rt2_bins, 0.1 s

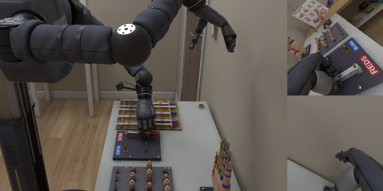R 608 -50 425, 0 0 -100, 100 0 0, 96, tips 15 -12 123, 21 106 124, 4 106 125, -13 107 122, -28 104 102. L 385 36 33, 3 -8 -100, -9 99 -9, 2, tips 15 -33 124, 16 -57 125, 7 -44 72, -10 -41 64, -22 -40 58. Camera 449 -951 699, -5 89 -45, 100 6 0

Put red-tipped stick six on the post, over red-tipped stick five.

0 128 128 128 128 128 128 0 128 128 128 128 128 128 128 128 128 128 128 128 128 128 128 127 128 128 128 128 128 255 128 128 128 128 128 128 128 128 128 128 128 128 128 128 128
